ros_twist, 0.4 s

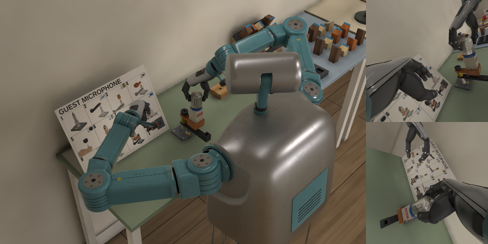R 456 -110 233, 1 -2 -100, 80 60 -1, 37, tips 14 21 124, 24 72 125, 6 73 125. L 507 99 222, 9 -45 -89, -75 56 -36, 37, tips 15 -20 125, 24 -73 125, 6 -73 125. Base. Camera -507 873 1379, 53 -50 -68, -69 -72 0

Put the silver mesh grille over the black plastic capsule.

right_twist: {linear: {x: 0.000, y: 0.001, z: -0.001}, angular: {x: 0.01, y: -0.02, z: -1.75}}
right_gripper: {position: 0.022}
right_thumb: {thumb_x: 0.002, thumb_y: 0.002, thumb_z: 0.000}
right_index: {index_x: 0.000, index_y: 0.000, index_z: 0.000}
right_middle: {middle_x: 0.000, middle_y: 0.000, middle_z: 0.000}
left_twist: {linear: {x: 0.000, y: 0.000, z: 0.000}, angular: {x: 0.00, y: 0.00, z: 0.00}}
left_gripper: {position: 0.037}
left_thumb: {thumb_x: 0.000, thumb_y: 0.000, thumb_z: 0.000}
left_index: {index_x: 0.000, index_y: 0.000, index_z: 0.000}
left_middle: {middle_x: 0.000, middle_y: 0.000, middle_z: 0.000}
cmd_vel: {linear: {x: 0.000, y: 0.000}, angular: {z: 0.000}}
